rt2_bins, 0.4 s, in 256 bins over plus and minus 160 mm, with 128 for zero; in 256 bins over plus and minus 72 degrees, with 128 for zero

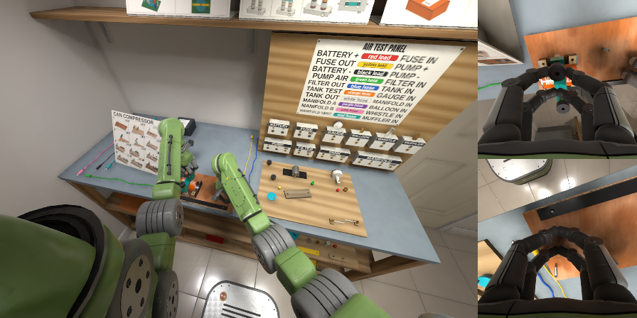R 477 159 32, 0 1 -100, 28 96 1, 0, tips 19 -4 145, 18 5 145, -18 5 145, -18 -4 145. L 516 361 125, 0 0 -100, -18 -98 0, 20, tips 19 17 147, 18 -19 146, -18 -6 142, -18 5 142. Base. Camera 106 17 744, 65 15 -74, 23 -97 0

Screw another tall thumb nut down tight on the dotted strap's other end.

0 128 128 128 128 128 128 255 128 128 128 128 128 128 128 128 128 128 128 128 136 137 128 128 128 41 245 128 130 129 128 125 130 128 125 129 128 131 129 128 128 128
